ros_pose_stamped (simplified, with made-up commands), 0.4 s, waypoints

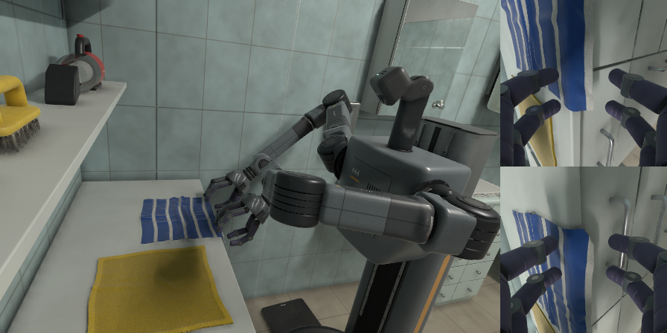R 441 -483 860, 75 1 -66, -66 0 -75, 59, tips 22 -39 176, 22 39 176, -22 39 176, -22 -39 176. L 439 -258 860, 75 0 -66, -66 0 -75, 58, tips 22 38 176, 22 -39 176, -22 -39 176, -22 39 176. Camera 690 588 1445, -32 -88 -35, -95 30 11
right_pose: {position: {x: 0.4414, y: -0.4825, z: 0.8598}, orientation: {x: -0.645, y: 0.643, z: -0.288, w: 0.295}}
right_gripper: {position: 0.0586}
right_thumb: {thumb_x: 0.0219, thumb_y: -0.0388, thumb_z: 0.1758}
right_index: {index_x: 0.0221, index_y: 0.0389, index_z: 0.1761}
right_middle: {middle_x: -0.0221, middle_y: 0.0385, middle_z: 0.1760}
right_ring: {ring_x: -0.0221, ring_y: -0.0390, ring_z: 0.1761}
left_pose: {position: {x: 0.4394, y: -0.2579, z: 0.8597}, orientation: {x: -0.642, y: 0.646, z: -0.292, w: 0.291}}
left_gripper: {position: 0.0582}
left_thumb: {thumb_x: 0.0223, thumb_y: 0.0383, thumb_z: 0.1759}
left_index: {index_x: 0.0221, index_y: -0.0390, index_z: 0.1759}
left_middle: {middle_x: -0.0221, middle_y: -0.0390, middle_z: 0.1758}
left_ring: {ring_x: -0.0221, ring_y: 0.0388, ring_z: 0.1762}

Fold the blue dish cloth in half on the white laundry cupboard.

right_pose: {position: {x: 0.4400, y: -0.4832, z: 0.8540}, orientation: {x: -0.641, y: 0.640, z: -0.298, w: 0.301}}
right_gripper: {position: 0.0585}
right_index: {index_x: 0.0221, index_y: 0.0392, index_z: 0.1757}
right_middle: {middle_x: -0.0221, middle_y: 0.0385, middle_z: 0.1761}
right_ring: {ring_x: -0.0221, ring_y: -0.0390, ring_z: 0.1760}
left_pose: {position: {x: 0.4389, y: -0.2585, z: 0.8545}, orientation: {x: -0.639, y: 0.641, z: -0.303, w: 0.298}}
left_gripper: {position: 0.0580}
left_thumb: {thumb_x: 0.0223, thumb_y: 0.0384, thumb_z: 0.1759}
left_index: {index_x: 0.0221, index_y: -0.0391, index_z: 0.1760}
left_ring: {ring_x: -0.0221, ring_y: 0.0387, ring_z: 0.1763}
